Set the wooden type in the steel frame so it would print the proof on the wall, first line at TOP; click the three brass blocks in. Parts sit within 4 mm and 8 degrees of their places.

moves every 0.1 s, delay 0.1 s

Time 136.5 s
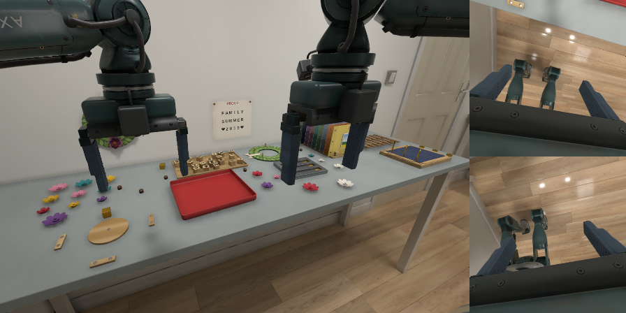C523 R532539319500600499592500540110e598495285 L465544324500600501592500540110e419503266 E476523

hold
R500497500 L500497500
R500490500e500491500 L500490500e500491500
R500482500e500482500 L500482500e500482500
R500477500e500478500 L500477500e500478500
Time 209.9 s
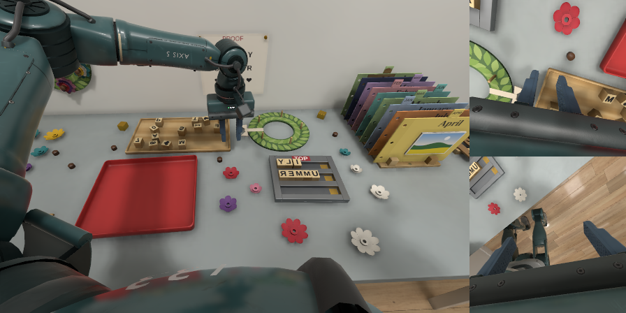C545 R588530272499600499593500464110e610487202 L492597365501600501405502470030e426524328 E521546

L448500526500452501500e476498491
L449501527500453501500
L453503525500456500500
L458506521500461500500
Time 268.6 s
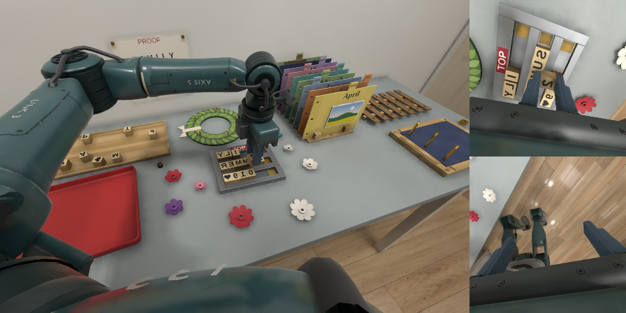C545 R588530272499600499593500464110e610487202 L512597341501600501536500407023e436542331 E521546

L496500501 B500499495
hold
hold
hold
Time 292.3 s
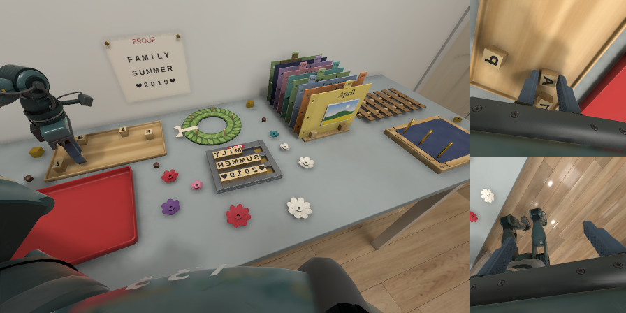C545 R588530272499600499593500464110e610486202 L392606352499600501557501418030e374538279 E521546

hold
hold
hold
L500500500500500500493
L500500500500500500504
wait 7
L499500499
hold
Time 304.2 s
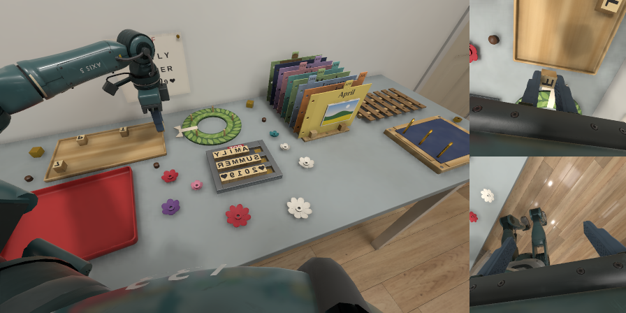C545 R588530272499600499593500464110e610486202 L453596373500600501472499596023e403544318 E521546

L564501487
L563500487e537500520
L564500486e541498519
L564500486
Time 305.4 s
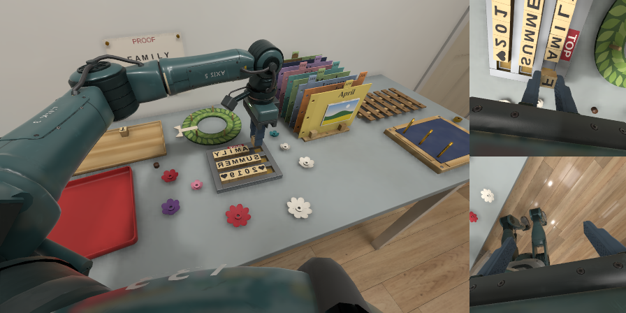C545 R588530272499600499593500464110e610486202 L516597359500600500472500596023e444546332 E521546

L500500500
L500501500
L500507500500499501500
L499513499500499502500
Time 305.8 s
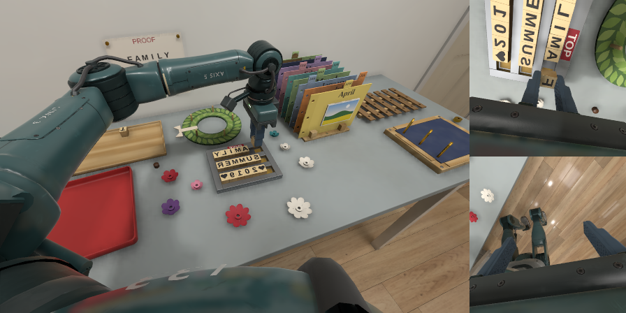C545 R588530272499600499593500464110e610486202 L516598359500600500472500596023e445547332 E521546

L496514499
L494511498
L493509498
L495507498
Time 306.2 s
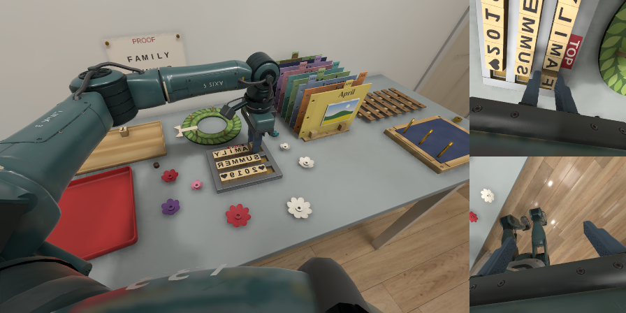C545 R588530272499600499593500464110e610486202 L514603358500600500472499596023e443549332 E521546

L496506498
L499502499500500500500
hold
hold
L500500500500500500510
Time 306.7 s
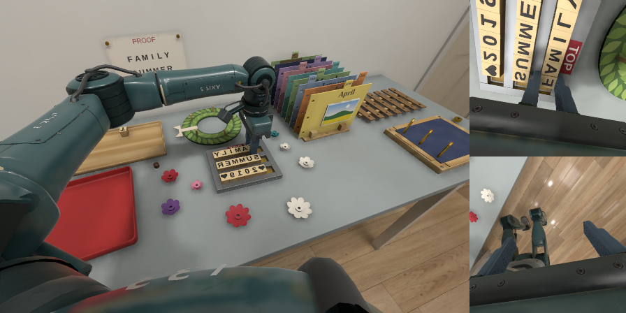C545 R588530272499600499593500464110e610486202 L513605358499600501472499596023e442549331 E521546

L500500500500500500507
hold
L500500500
hold
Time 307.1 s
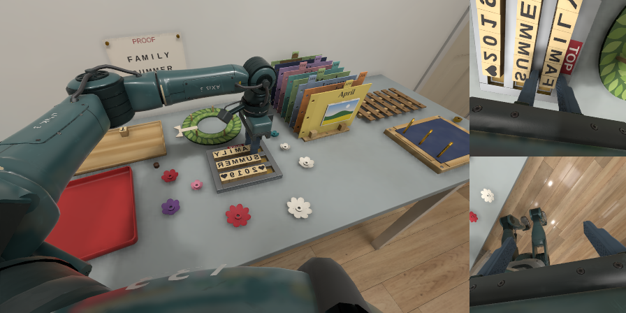C545 R588530272499600499593500464110e610486202 L513605358499600501472499596030e442549331 E521546

hold
L500491500
L500480500
L498467500
L493460500
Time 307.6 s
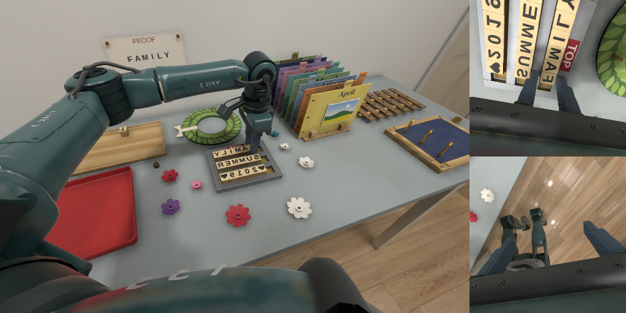C545 R588530272499600499593500464110e610486202 L513599358499600501472499596030e441546332 E521546

L478471501500501500500
L461488500
L447497500499502500500
L439500500499502500503
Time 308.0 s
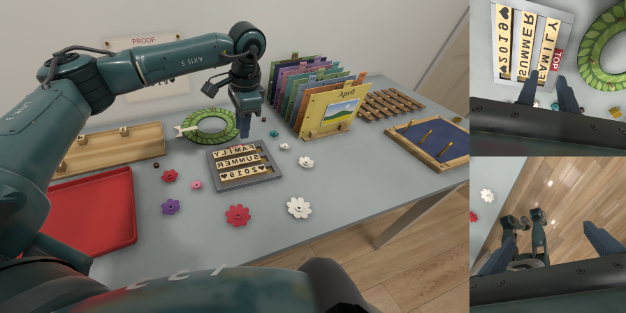C545 R588530272499600499593500464110e610486202 L500588358500600501473499596030e427543329 E521546

L436501500500502500500
L435500500500502500500
L435500500500502500500
L436500500499502501500
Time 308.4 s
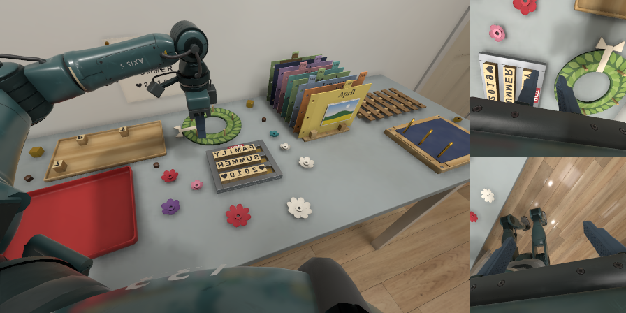C545 R588530272499600499593500464110e610486202 L471588359500600501476499597030e403543318 E521546

L436500500499502501500
L436500500500502500500
L435500500500502500500
L435500500500502500500
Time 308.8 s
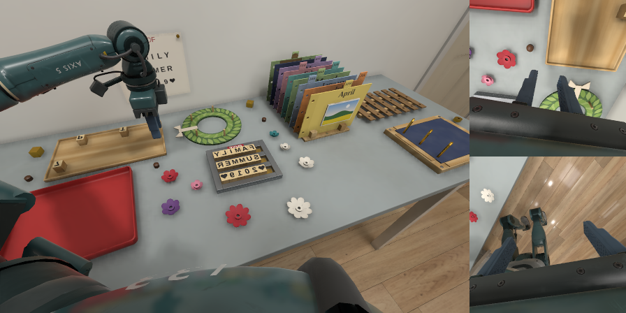C545 R588530272499600499593500464110e610486202 L442589359500600501479499598033e387541303 E521546

L435500501500502500500
L436500500500502500500
L436500500500502500500
L436500501500503501500
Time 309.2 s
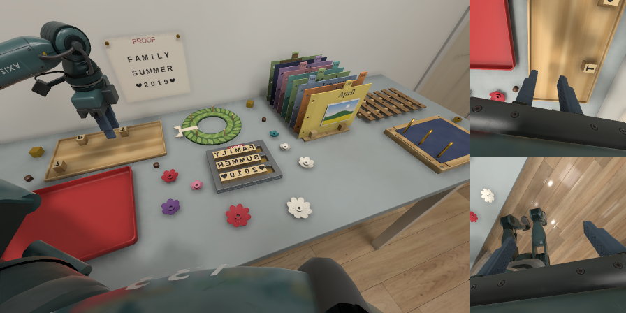C545 R588530272499600499593500464110e610486202 L413589359500600501482499598033e378540289 E521546

L436501501500503501500
L435501500500502500500
L435501500500502500500
L436503500500502500500
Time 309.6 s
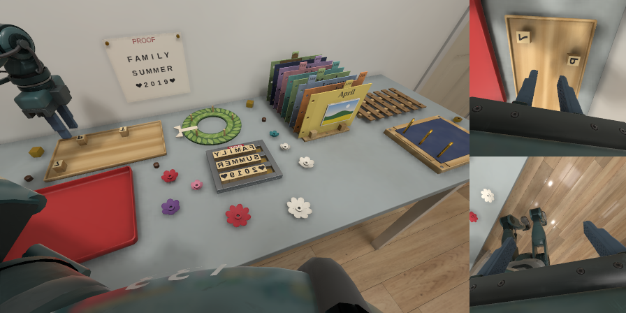C545 R588530272499600499593500464110e610486202 L384589359500600501486499599033e376538283 E521546

L441514501500502500500
L449524501500502501500
L465523501
L482516501
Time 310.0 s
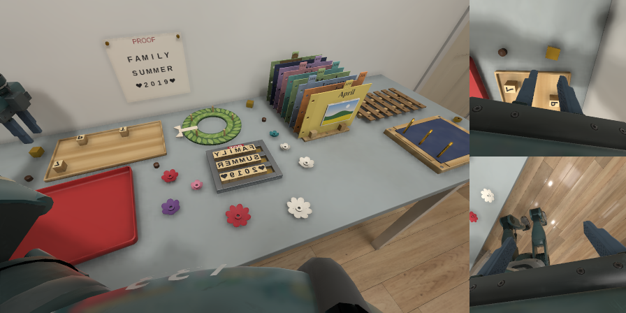C545 R588530272499600499593500464110e610486202 L359596359500600500488500599033e377539286 E521546

L494509501
hold
hold
hold
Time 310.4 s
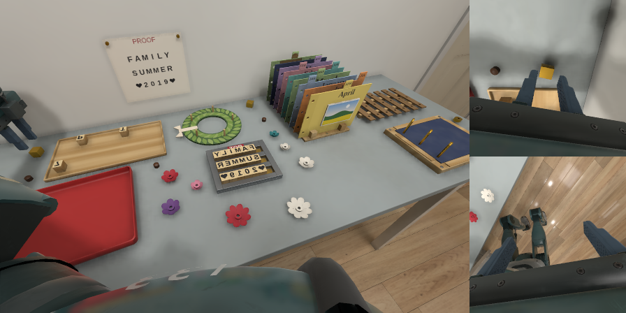C545 R588530272499600499593500464110e610486202 L356599360500600501489499599033e377540287 E521546

hold
hold
L501507499500501499500
L501514498
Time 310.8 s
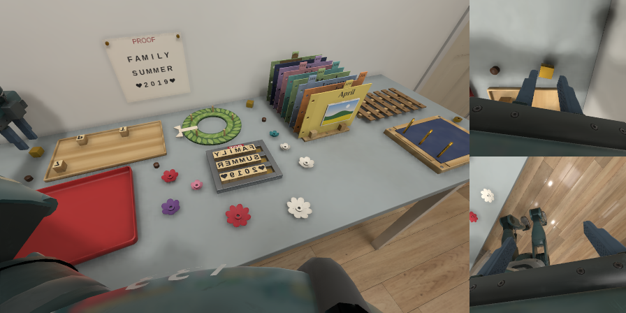C545 R588530272499600499593500464110e610486202 L357601360500600501489499599033e377540287 E521546

L500515499501500500500
L501512499
L500508499
L500504500500500500467
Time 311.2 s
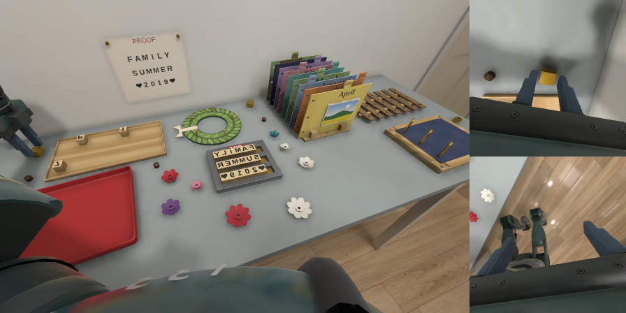C545 R588530272499600499593500464110e610486202 L357606359500600502489498599033e377540286 E521546

hold
L500501500
hold
hold
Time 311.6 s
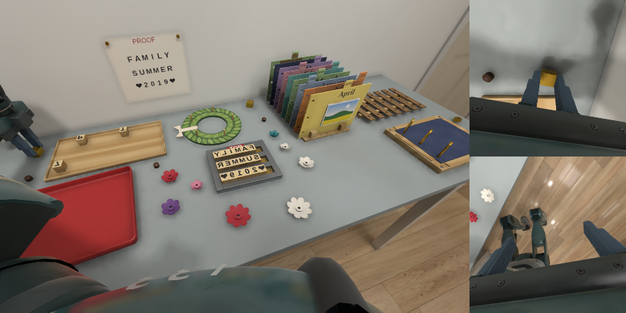C545 R588530272499600499593500464110e610486202 L357606359500600502489499599023e377540286 E521546

hold
L500492500
L500481500
L501465500
L503457500
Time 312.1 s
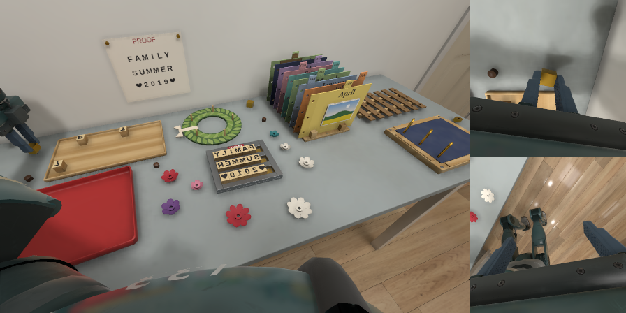C545 R588530272499600499593500464110e610486202 L357598359500600501489499599023e377539285 E521546

L515468498
L529485497500499500500
L545495496
L558499494499498500500
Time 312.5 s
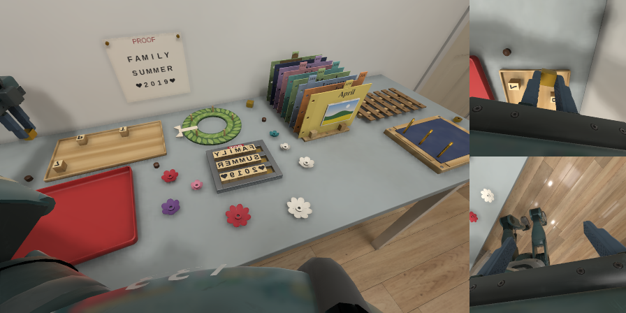C545 R588530272500600499593500464110e610486202 L369589358500600502489498599023e375537281 E521546

L565500493499498499500
L566500492500498499500
L565501493500498499500
L566501493499498499500
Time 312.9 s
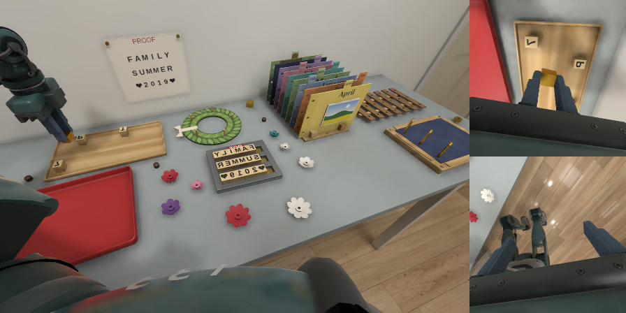C545 R588530272499600499593500464110e610486202 L398589355500600502485498599023e375537281 E521546

L566500493499498500500
L565500494500498500500
L565500494500498499500
L565500493500498499500e517508532
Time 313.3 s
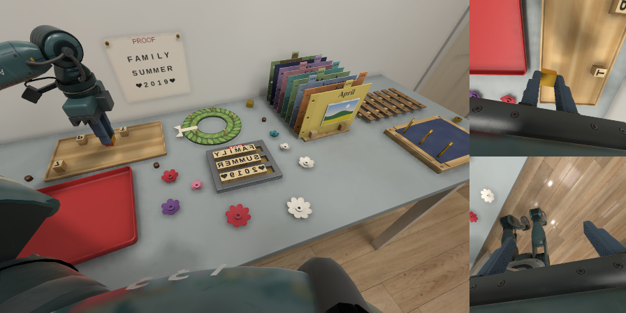C545 R588530272500600499593500464110e610486202 L427589351500600501482499598023e380541292 E521546

L565500493500498500500e523507536
L565499494500498500500e528507538
L565499494500498499500e534508539
L565500493500498499500e537507537
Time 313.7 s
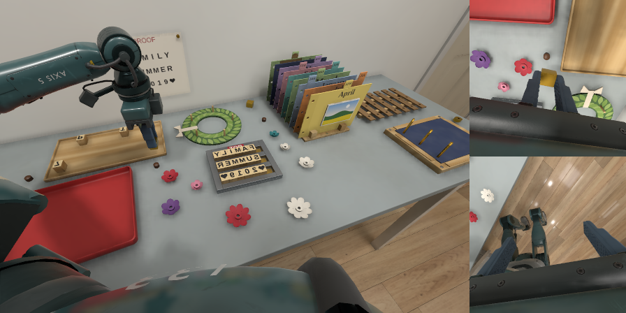C545 R588530272499600499593500464110e610486202 L456588348500600501479499598023e392544308 E521546

L565500493500498500500
L565500494500498500500
L565500494500498499500
L565499493500498499500
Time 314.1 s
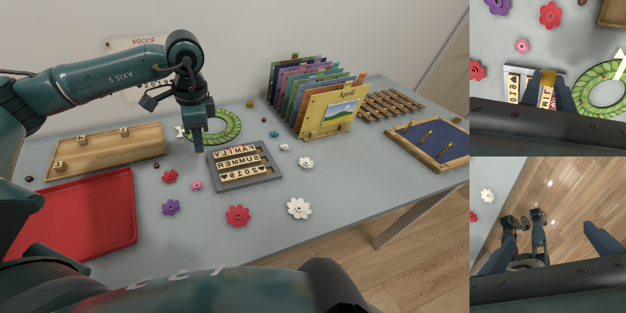C546 R588530272500600499593500464110e610487202 L486589345501600500476500597023e414548324 E521546

L565500493500498499500
L564503494501498500500
L560511494501498500500
L552518494500498499500
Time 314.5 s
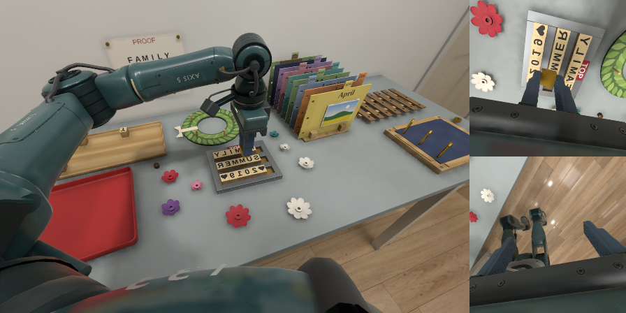C545 R588530272500600499593500464110e610486202 L514591341500600501473499596023e440549331 E521546

L535519496
L519514499
L507507500
hold
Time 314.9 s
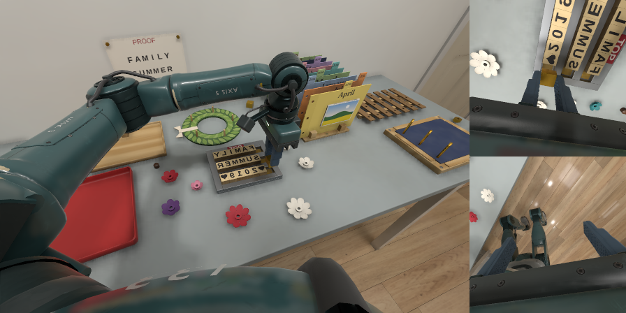C545 R588530272500600499593500464110e610487202 L524597340501600500472500596023e449552331 E521546

hold
hold
L499506499
L499513499501500500500
L498512499
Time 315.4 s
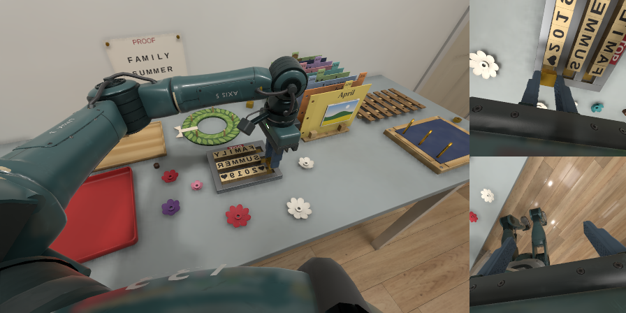C545 R588530272499600499593500464110e610487202 L524600340501600501472499596023e449554331 E521546

L498507499
L499505500
L499505500
L500505500
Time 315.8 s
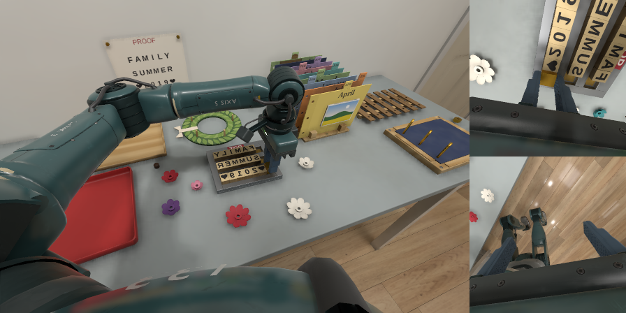C545 R588530272499600499593500464110e610487202 L524603340501600501472499596023e448555331 E521546

L500504500
L500502500
hold
hold
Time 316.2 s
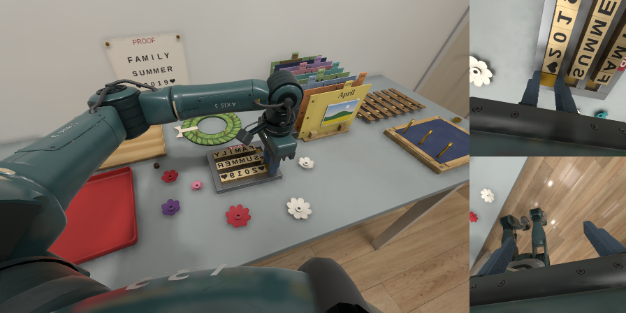C545 R588530272499600499593500464110e610487202 L524604340501600501472499596023e448555331 E521546

L499503499
L499507499
L500510499
L499514499
L499517499
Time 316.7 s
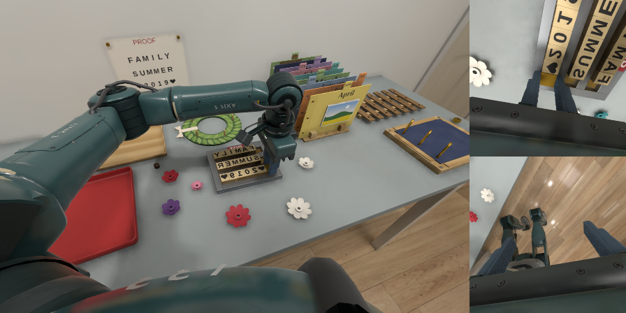C545 R588530272500600499593500464110e611487202 L524605340502600502472499596023e448556331 E521546

L499518499
hold
hold
hold
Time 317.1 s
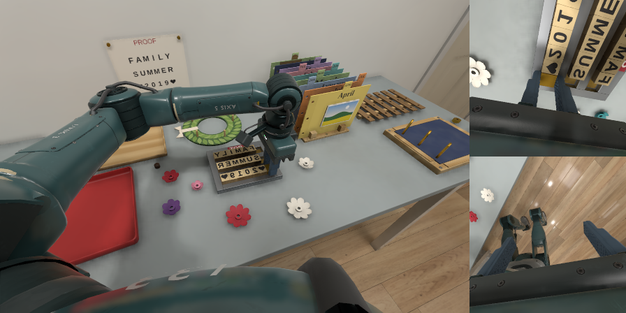C545 R588530272500600499593500464110e611487202 L524605341502600502472498596023e448556331 E521546

hold
L499510499
L499505499
L499501499
L499499499
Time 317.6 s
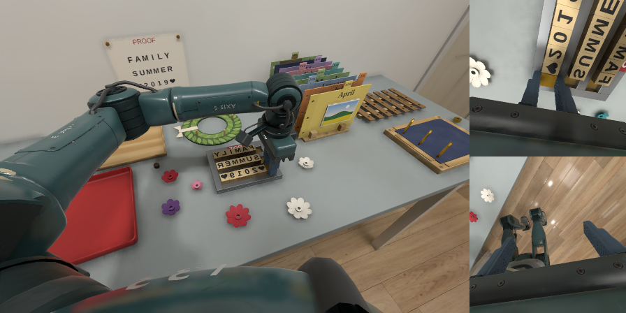C546 R588530272499600499593500464110e610487202 L524605340502600502472499596023e447556330 E521546

hold
L499498499
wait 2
L499499499499500501510
L499499499499500501507
hold
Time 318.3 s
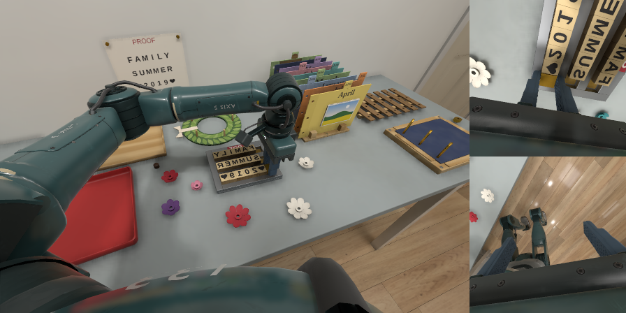C545 R588530272499600499593500464110e610487202 L524605340501600501472499596032e448556331 E521546

hold
L500500500
hold
hold
L500493500
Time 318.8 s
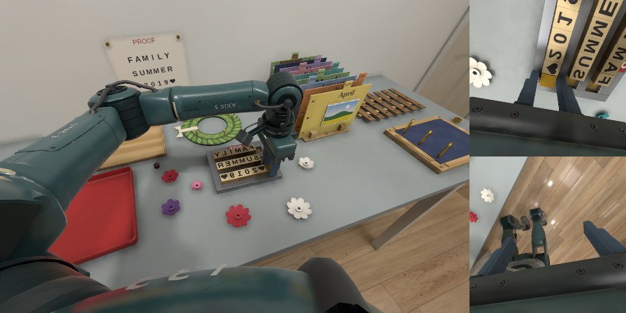C545 R588530272499600499593500464110e610487202 L524605340501600501472499596030e448556331 E521546

L500484500
L498475500
L492470500
L476479498
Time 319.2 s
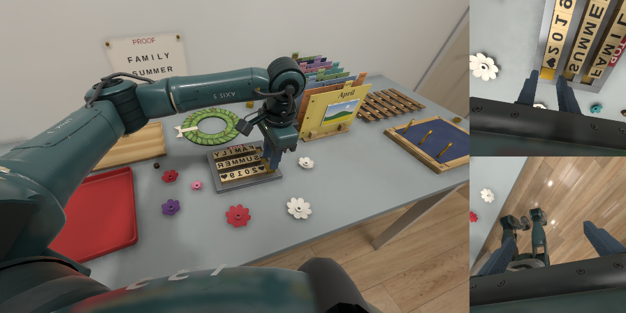C545 R588530272499600499593500464110e610487202 L522595340501600501472499596030e447551331 E521546

L461492497
L451499497
L450500497
L464500497
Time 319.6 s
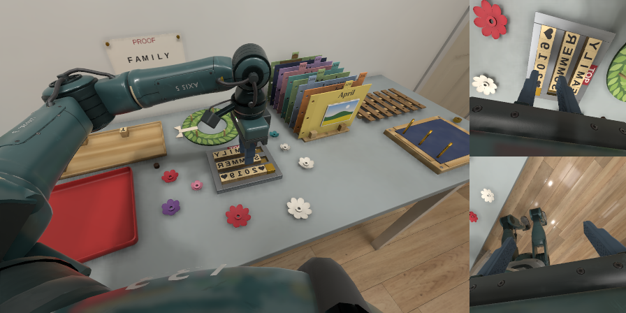C545 R588530272499600499593500464110e610487202 L502593339501600501472499596030e427551329 E521546

L481500498
L492501500
hold
L500500500
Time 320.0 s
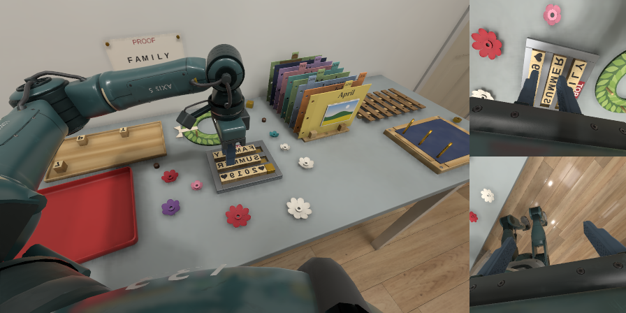C545 R588530272499600499593500464110e610487202 L497593338501600501472499596030e422550327 E521546

hold
B500500501
B503497509
B508493524
B514489540
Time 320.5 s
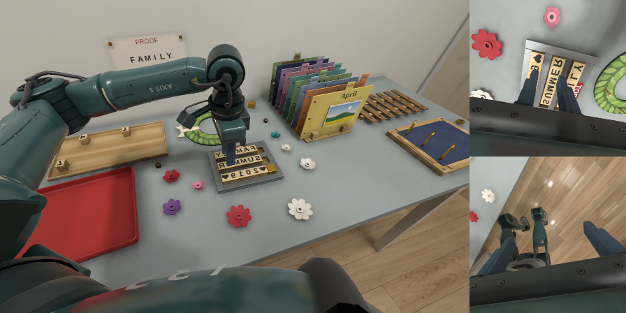C545 R588530272500600499593500464110e610487202 L497592338501600501472499596030e422550327 E521546

B519485553
B523483562
B524482566
B523482565
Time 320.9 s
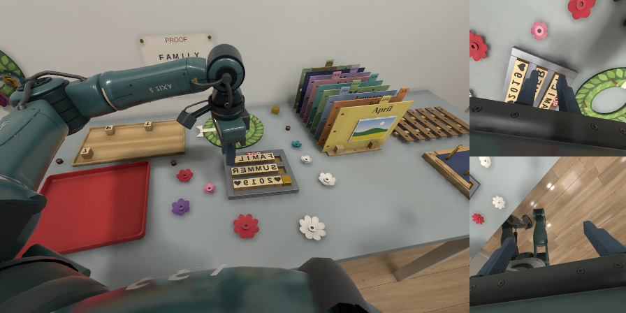C545 R588530272499600499593500464110e610487202 L497593338501600501472499596030e422550327 E521546

B520484559
B517487549
B512490535
B506495519
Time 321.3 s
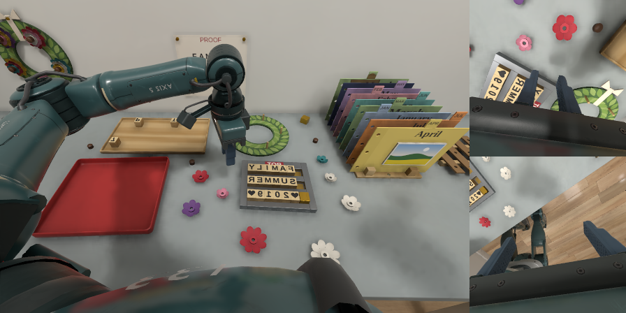C546 R588530272499600499593500464110e610486201 L497593338501600501472500596030e422550327 E521546

hold
hold
hold
hold
